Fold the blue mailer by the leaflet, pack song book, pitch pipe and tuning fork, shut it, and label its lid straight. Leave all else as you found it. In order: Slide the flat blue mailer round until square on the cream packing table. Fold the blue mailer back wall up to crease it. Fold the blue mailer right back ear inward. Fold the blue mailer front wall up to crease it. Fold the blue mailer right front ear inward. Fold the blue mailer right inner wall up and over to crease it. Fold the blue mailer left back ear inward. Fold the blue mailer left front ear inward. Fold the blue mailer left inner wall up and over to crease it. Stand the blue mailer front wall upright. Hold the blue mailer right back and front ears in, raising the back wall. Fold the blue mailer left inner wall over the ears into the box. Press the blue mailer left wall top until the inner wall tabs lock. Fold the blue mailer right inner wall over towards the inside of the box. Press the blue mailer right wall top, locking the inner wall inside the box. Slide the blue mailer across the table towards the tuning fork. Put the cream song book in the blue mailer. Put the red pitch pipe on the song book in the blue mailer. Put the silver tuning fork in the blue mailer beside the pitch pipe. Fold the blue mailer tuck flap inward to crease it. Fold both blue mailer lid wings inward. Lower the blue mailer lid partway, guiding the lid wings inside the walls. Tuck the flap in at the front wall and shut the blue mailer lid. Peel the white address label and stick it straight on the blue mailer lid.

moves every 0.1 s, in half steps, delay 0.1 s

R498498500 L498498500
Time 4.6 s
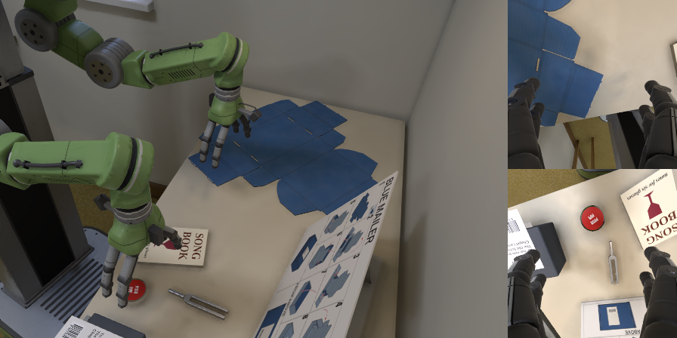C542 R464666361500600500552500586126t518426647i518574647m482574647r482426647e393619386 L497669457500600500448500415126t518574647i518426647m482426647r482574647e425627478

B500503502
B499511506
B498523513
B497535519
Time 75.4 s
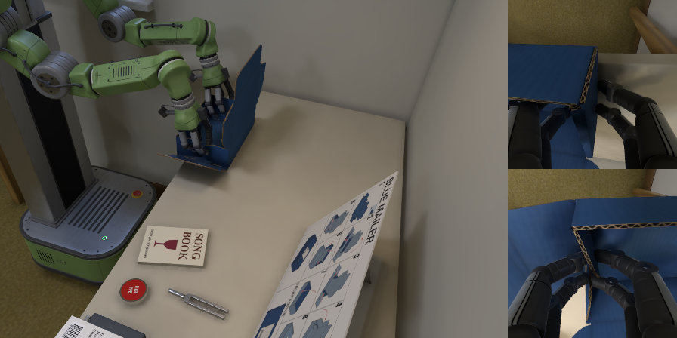C542 R478691480527596498530494595000t518495644i518509642m482504641r482489647e385643488 L492694534531592475536513592028t518513647i518468647m482473647r482512647e402647579

Lt500470482i500544480m500544477r500461472
Lt500467477i500544475m500546470r500456464
Lt500473481i500534479m500538475r500462469
Lt500474482r500463470
hold
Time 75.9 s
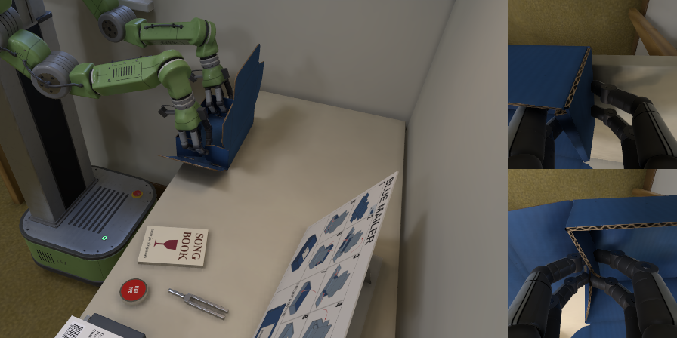C542 R478691480527596498530494595000t518495644i518508642m482503641r482489647e385643488 L492695535531592476536512592003t518503643i518484642m482485644r482503643e402647579

Rt500510495i500489496m500489494r500514494 Li500535479
R500504498504500507500t500504498i500495499m500495498r500506498 L497496495500498498500
R502500491506498517500t500499500i500500501m500501500r500499500 L496498493503496497500
R503496487508498523500t500499500i500501500r500499500 L494500493505496497500
R503492485508498525500t500499500i500502500m500502500r500499500 L494500493505494497500r500463471
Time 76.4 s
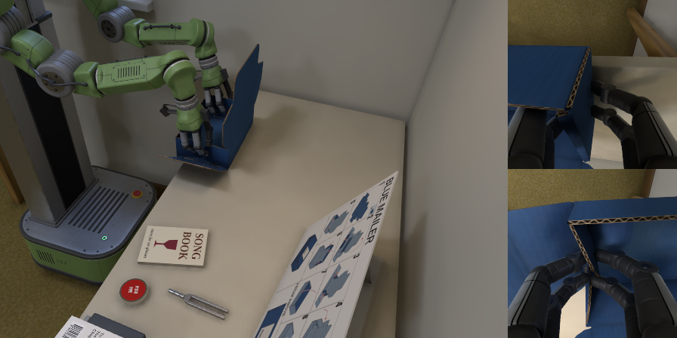C542 R478691479519598501530494595001t518493644i518509643m482504641r482487647e389642487 L491695535532592478535510593003t518503643i518484642m482485644r482503643e401647579

R497486480507498521500t500499499i500502499m500502500r500498499
R493480473503500514500t500496500i500505500m500505501r500495500 L498498499502498500500
R492466477501500506500t500486501i500514502m500514503r500488499
R494450485t500481502i500520504m500521504r500485500 Lt500475483i500535478
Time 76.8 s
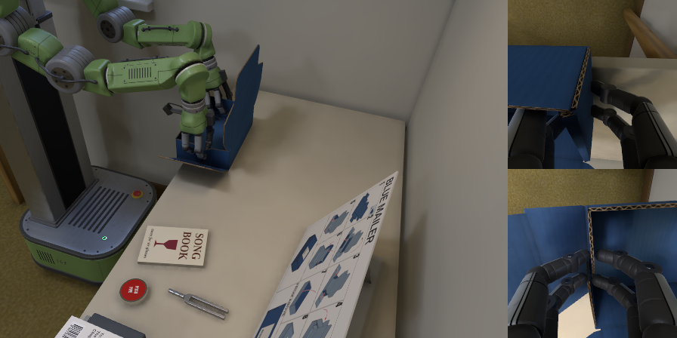C542 R477689475507600505530493595005t518491644i518512642m482507642r482485647e397636484 L491696534533592481533508594002t518503643i518484642m482485643r482503643e400647579

R499442502500500502500t500479502i500523504m500525504r500482500
R502440516t500480501i500523502m500524502r500482500 L498498500
R507442529t500481501i500522501m500522501r500482500
R511448538t501482500i500520500m500521500r500482499 Li500536477m500538476r500464472
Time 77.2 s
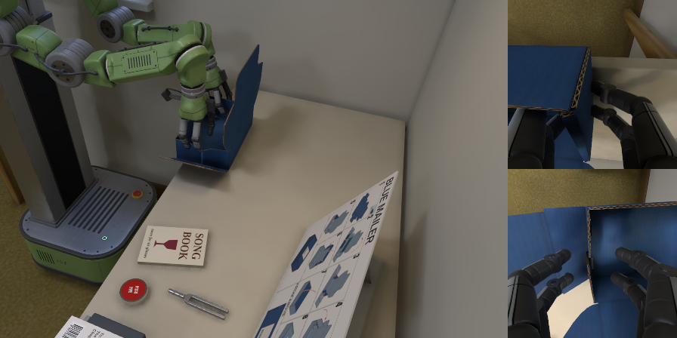C542 R477677475506600505530493595061t518463647i518540647m482536646r482463647e399632484 L491695534533592481533508594002t518503643i518484642m482485643r482503643e401647579

R528462555498500500500t501482500i500519500m500520500r500482500
R549478573494498501500i500512500m500512500
R562490584490498502500t500494500i500504500r500493500
R565496587490498502500i500499500
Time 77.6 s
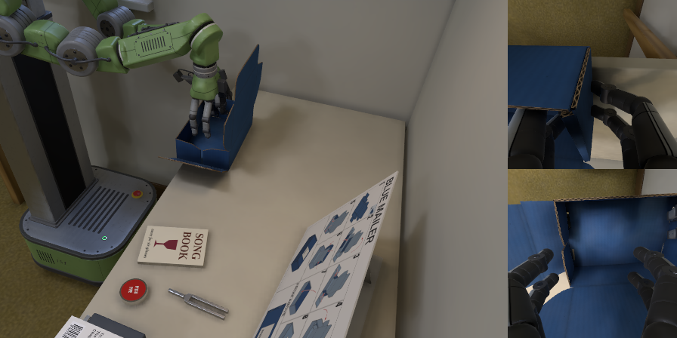C542 R485670487505600502529496596102t519443647i518561647m482557647r482444647e405626488 L491695534533592481533507594002t518503643i518484642m482485644r482503643e401647579

R553504592i500497500
R542512595498500499500e542482545
R530524589e533494543 Le502506500
R522530581
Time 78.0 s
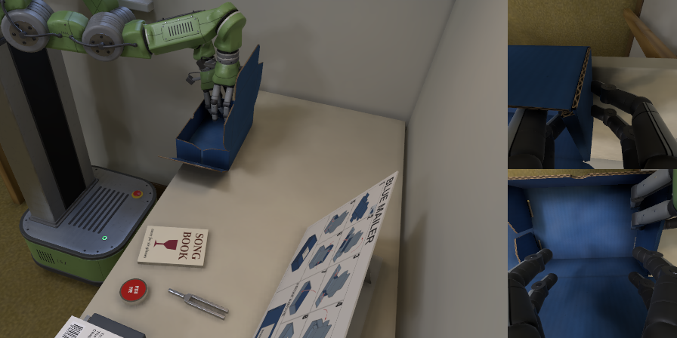C542 R497672506503600498529501596100t519442647i518558647m482558647r482442647e417619497 L491696534533592481533508594002t518503643i518484642m482485644r482503643e401647579

R513522552 Lt500476483i500536476r500464473
R503510522
hold
hold
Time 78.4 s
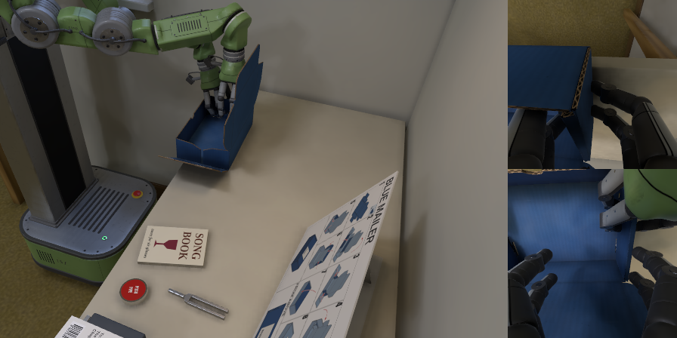C542 R499676515503600498529501596100t519442647i518558647m482558647r482442647e421618502 L491696534533592481533508594002t518503643i518484642m482485644r482504643e401648579

hold
hold
R498498499 L496498501i500537475
hold
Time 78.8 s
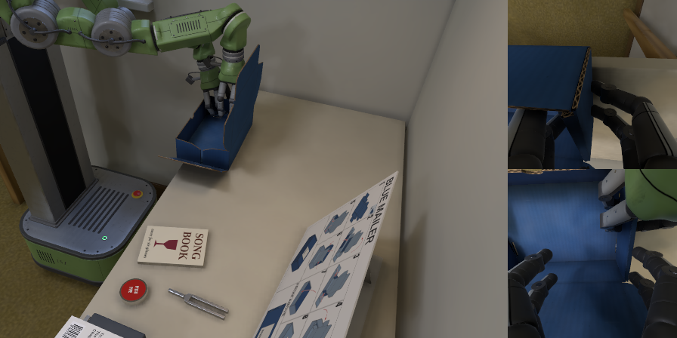C542 R499676515504600498529500596100t519442647i518558647m482558647r482442647e421619502 L491695534533592481533508594002t518503643i518484642m482485644r482503643e400648579

R496498499 L496498499
hold
hold
R495506495500498500500
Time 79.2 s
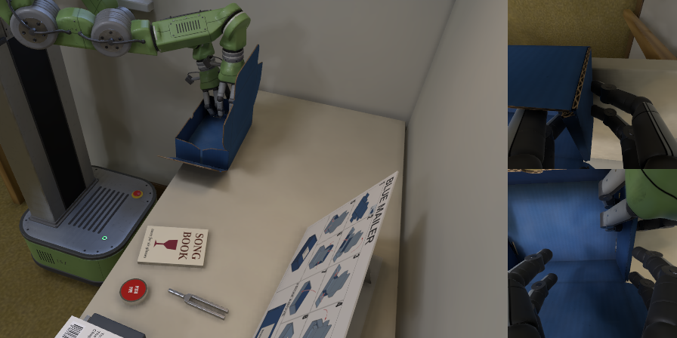C542 R499676515504600498529500596100t519442647i518558647m482558647r482442647e421619502 L490695534533592481533508594002t518503643i518484642m482485644r482504643e400648579

R492516494500496500500
R492522494498498500500
R493520496496498501500 Lt500476484i500537474r500465473
R491518496494500501500
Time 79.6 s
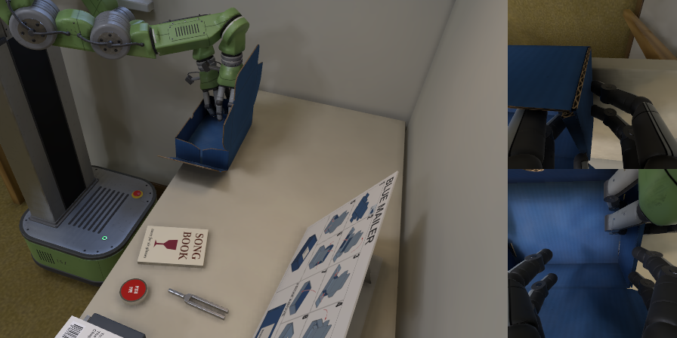C542 R498679514504600498527501596100t519442647i518558647m482558647r482442647e420620502 L490695534533592481533508594002t518503643i518484642m482485644r482504643e400648579

R488524495492500502500i500499500
R486532493491500504500i500497500
R484538494489500505500
Ri500494501
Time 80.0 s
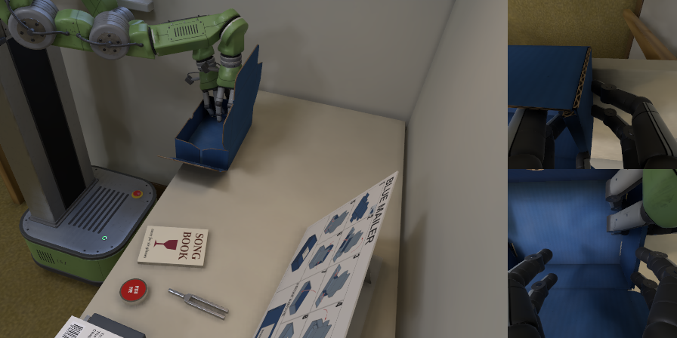C542 R498680514504600496527502596104t519442647i518562645m482561645r482442647e420621502 L490696534534592481533507594003t518503643i518485642m482485644r482504643e400648579

Rm500495502
Ri500492504m500494502
Ri500491504 Li500537473m500537477
Rm500493502
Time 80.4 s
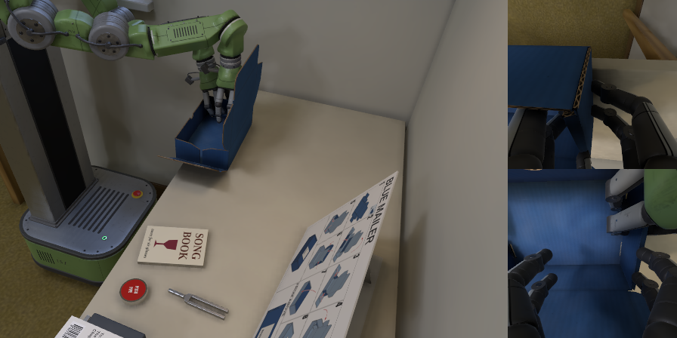C542 R498680514505600497528501596104t519442647i518562644m482562646r482442647e419621502 L490696534534592481533507594003t518503643i518485642m482485644r482504643e400648579

Ri500490504m500493502
R486530495i500489504m500492502
R493508498493500504500m500492502
R500488500500498502500i500488505m500491502
R501484498500498502500
R499488494i500491502m500498500 Li500537472r500465474
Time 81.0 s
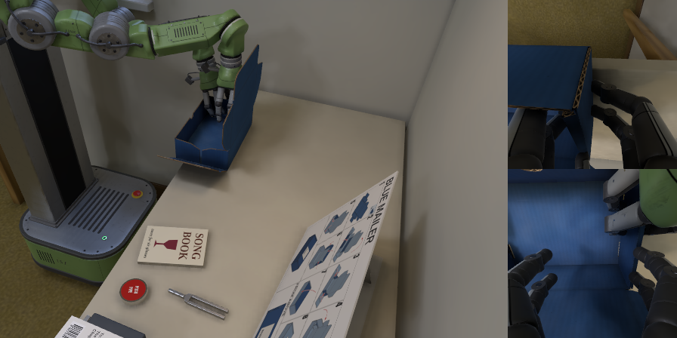C542 R498679514504600500528499596100t519442647i518558647m482556647r482442647e420621501 L490696534533592481533508594002t518503643i518485642m482485644r482504643e400648579

R493502496i500495500m500503499
R491514498494500499500i500504498m500505499
R491518498492500500500i500508498
R491518496492500502500i500507498
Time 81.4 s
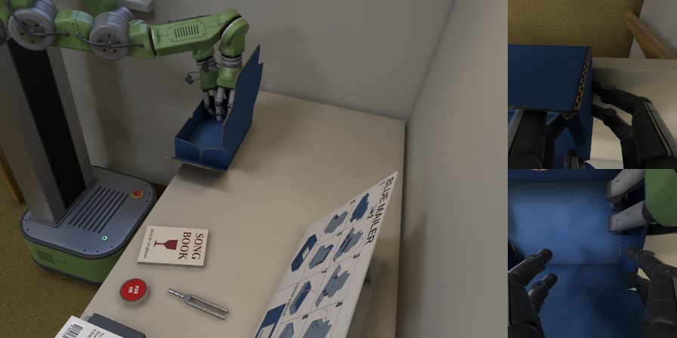C542 R498680513503600498527501596092t519442647i518550649m482555647r482442647e420621501 L490695534533592481533507594002t518503643i518485642m482485644r482504643e400648579

R489524497493500504500m500503500
R491522496492500502500i500503499m500504499
Ri500503499m500504499
R496506499i500503499m500504499
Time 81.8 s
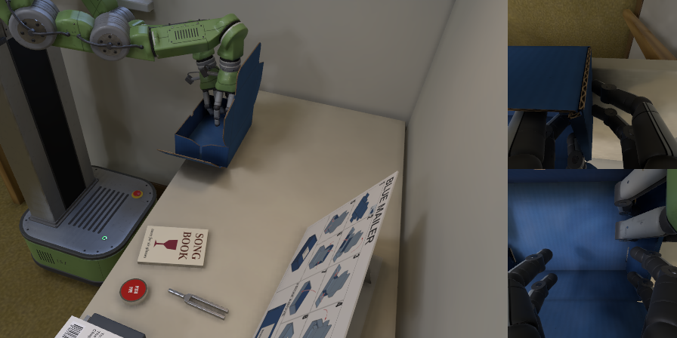C542 R496683513502600493527506596098t519442647i518556647m482556647r482442647e419622502 L490695534533592481533507594002t518503643i518485641m482486643r482504644e400648579

R496502501498500500500i500503499 Li500537472m500535479
Rm500503499
hold
hold
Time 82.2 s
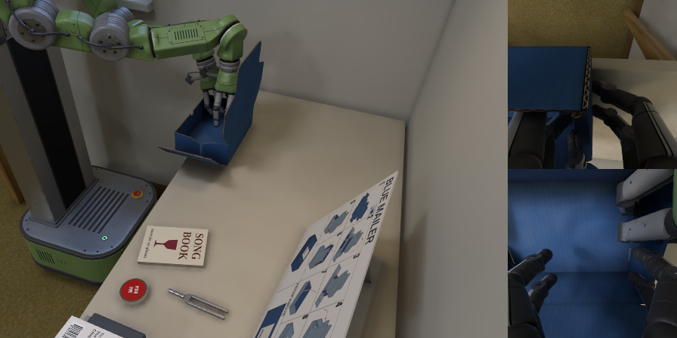C542 R496684512502600492527507596100t519442647i518558646m482558647r482442647e419622503 L490696534534592481532507594002t518504643i518485641m482486643r482505644e400648579

R496480501
R498458500500500500500m500502500
R508454506508500498500
R513470509514500497500i500499501m500500501
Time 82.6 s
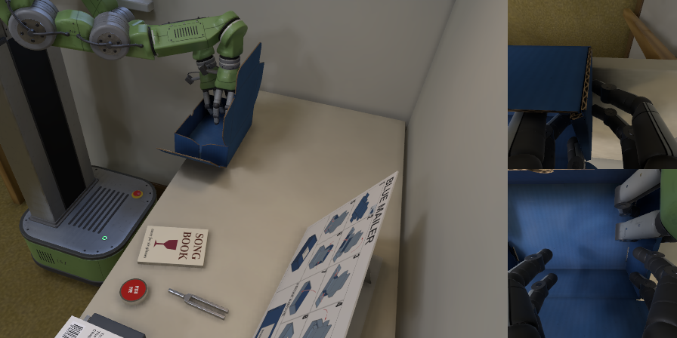C542 R496682513502600492527507596101t519442647i518559646m482559646r482442647e419621503 L491695534534592481532508594002t518504643i518485641m482486643r482504644e400648579

R510484506512500497500m500498501
hold
Ri500499500m500498500
hold
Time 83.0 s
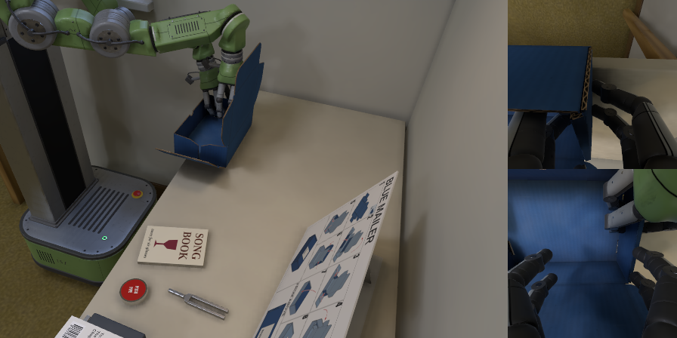C542 R498676514504600499527500596101t519442647i518559647m482559647r482442647e420619501 L490695534534592481533507594002t518504643i518485641m482486644r482504644e400648579

hold
L498498499502500500500
L498498499504500499500
L497498497506500499500
L498498499506500499500
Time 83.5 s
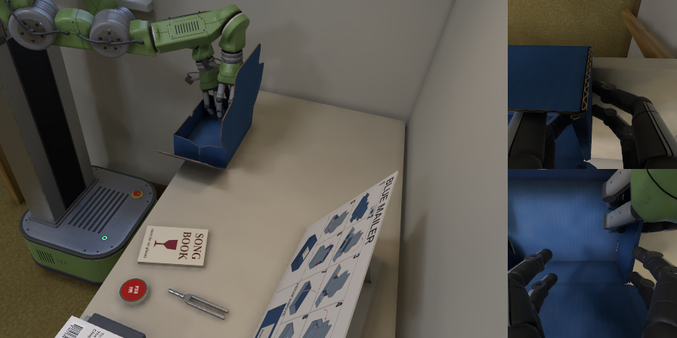C542 R498676514504600499527500596100t519442647i518558647m482558647r482442647e420619501 L490695534534592483533505594002t518504644i518485641m482486644r482504644e400648579

hold
L498500499
hold
hold
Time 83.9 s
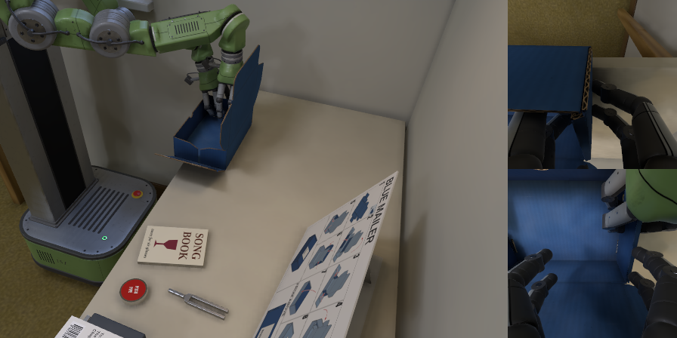C542 R498676514504600499527500596100t519442647i518558647m482558647r482442647e420619501 L490695534535593485533503594002t518504644i518485641m482486644r482504644e400648578

R496508499500502500500
R491516498500504500500
R491520498498504500500
R491518498496502501500
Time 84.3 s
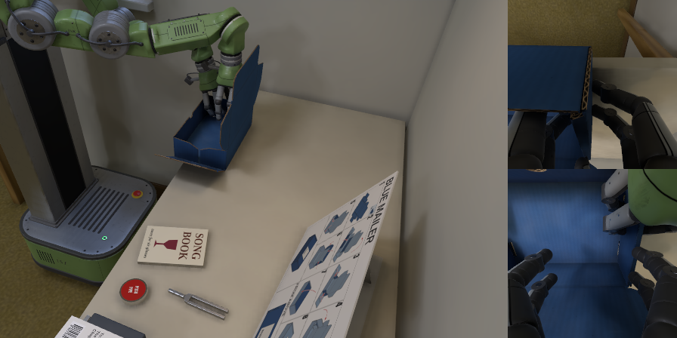C542 R498678514503600499529500596100t519442647i518558647m482558647r482442647e420620501 L490695534535593485533503594002t518504644i518485641m482486644r482504644e400648578

R491518496494500501500
R488524495490500502500
R486532495488500503500
R484538494489500505500
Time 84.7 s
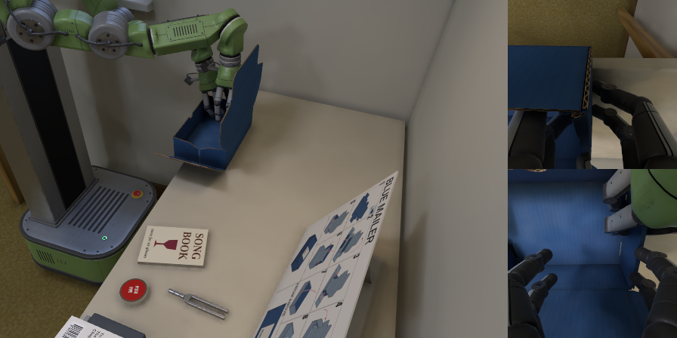C542 R497679514504600497530502596103t519442647i518561645m482559646r482442647e419621502 L490696534535592485533503594002t518504644i518485641m482486644r482504644e400648578

R484540494i500495502
hold
Ri500492504m500494502
Ri500491504
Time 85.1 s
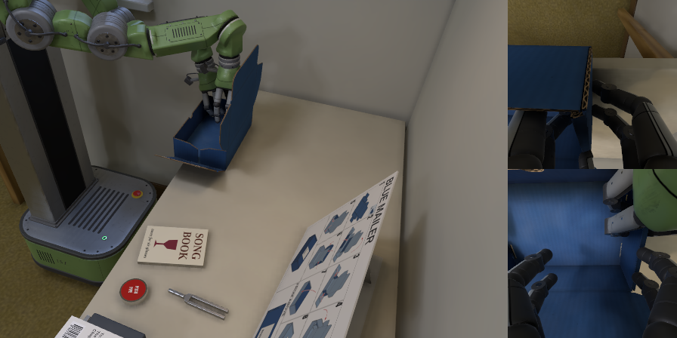C542 R497680514504600497530501595105t519442647i518563644m482562645r482442647e419621502 L490696534535592485533503594002t518504644i518485641m482486644r482504644e400648578

Ri500490504m500493502
Ri500489504m500492502
R486534493485500506500i500489504m500492502 Lt500481488i500530480m500528486r500471481
R483540490483500506500i500488504m500491502 Lt500493497i500512495m500510497r500489495
R481546488482500509500m500491502 Lt500501500i500500501m500500501r500500501
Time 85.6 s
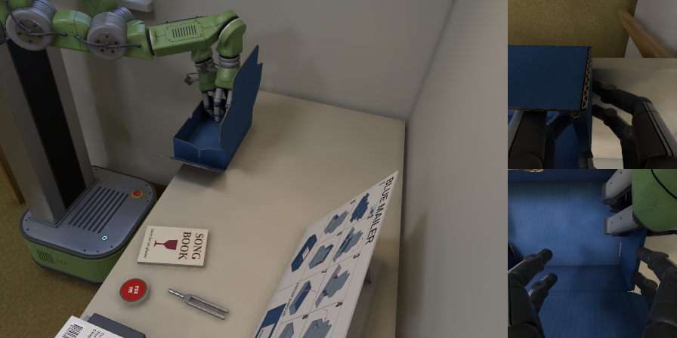C542 R497680514505600498530501595104t519442647i518562645m482561646r482442647e419621501 L490695534535592485533503594003t518504644i518485641m482486644r482504644e401648578

R479548489482500509500i500487505m500490502 Lt500501500i500499500m500499500r500501500
Ri500486505m500489502 Lt500501499i500499499m500499499r500501499
Ri500484505m500488502 Lt500501499i500499499m500499499r500501499
R481548490i500483505m500487502 Lt500502499m500499499r500501499
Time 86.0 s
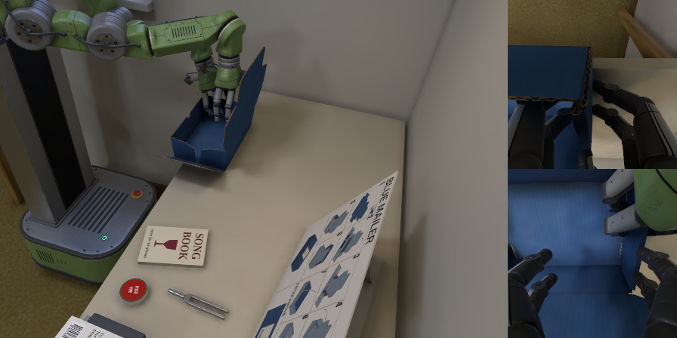C542 R497680514505600498530501595105t519442647i518563645m482562646r482442647e419621501 L490695534535592485533503594008t518507644i518482642m482483645r482507645e401648578

Ri500482505m500486502 Li500499500
Ri500481505m500486502 Lr500501500
Ri500481505m500485502 L502500500
Ri500480505m500485502
Ri500480505m500484502
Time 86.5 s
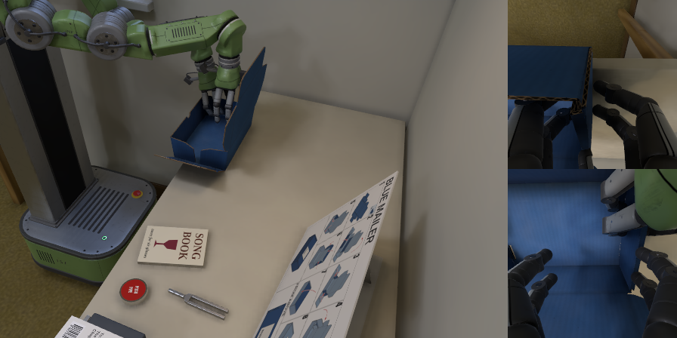C542 R497680514504600498530500595104t519442647i518562646m482561646r482442647e419621501 L490695534535593485533503594011t518509643i518481642m482482644r482508644e401648578

Ri500479505 Li500501500
hold
Ri500479504m500484501 Lm500501500
Ri500479504 L504502499
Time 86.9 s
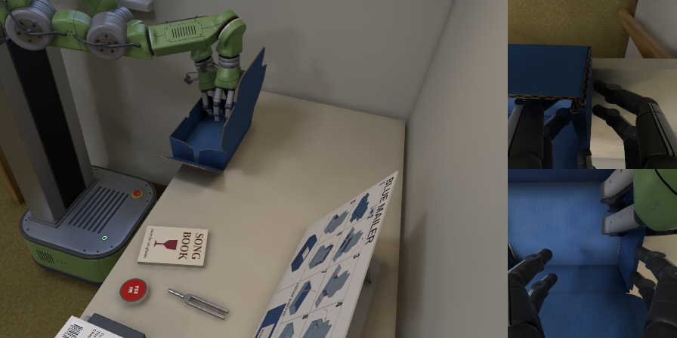C542 R497680514504600498530500595102t519442647i518560646m482559647r482442647e419621501 L490695534535593485533503594012t518509643i518481642m482481644r482508644e401648578

Ri500479504 L506502499i500501499
Ri500479504 L506502499
Ri500479504 L504502499m500502500
hold
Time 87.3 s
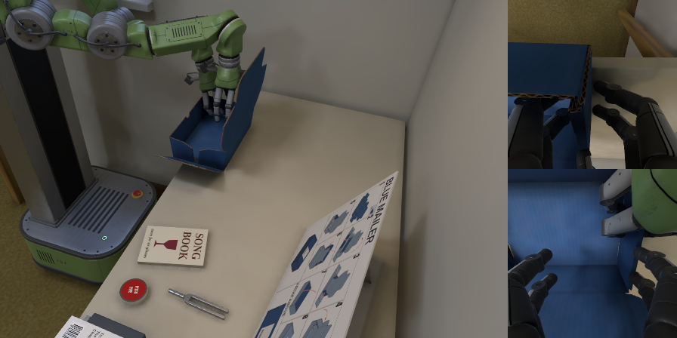C542 R497680514504600498530500595101t519442647i518559646m482558647r482442647e419621501 L490695534535593485533503594011t518509643i518481642m482481644r482508644e401648578

Ri500478504 Li500502500
L500496500496502501500t500509502i500494502m500495501r500510501
L494480501488504503500t500517503i500482504m500486502r500518502
L490468502483506506500t500522503i500473504m500476502r500523502
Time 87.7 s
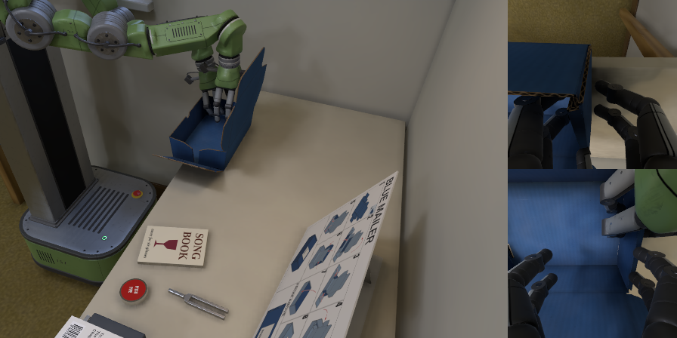C542 R497680514504600498530500595101t519442647i518559646m482558647r482442647e419621501 L490694534534592483534505594019t518514645i518478643m482479645r482513645e401648578

Ri500478504 L489462505482506509500t500522501i500475502m500478501r500523501
L491462504482506511500t500518500i500483501m500483500r500519500
Ri500477504 L491462506484506512500i500492500m500493500r500512500
L494462508489506515500i500499500m500499500
